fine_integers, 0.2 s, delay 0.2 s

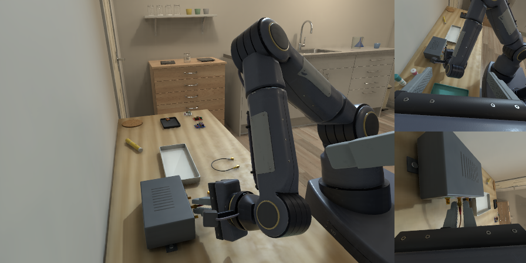R 474 -186 47, 39 -80 -45, -3 -50 87, 10. L 376 112 332, 2 -83 -56, -99 -8 8, 110. Camera 606 258 431, -27 -88 -39, -95 30 -3
47380,-18592,4733,20537,2128,4316,1043,37563,11235,33192,17174,-15176,8312,11000

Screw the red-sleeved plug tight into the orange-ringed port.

47356,-18585,4646,20988,2058,4409,35,37566,11225,33191,17176,-15182,8315,11000
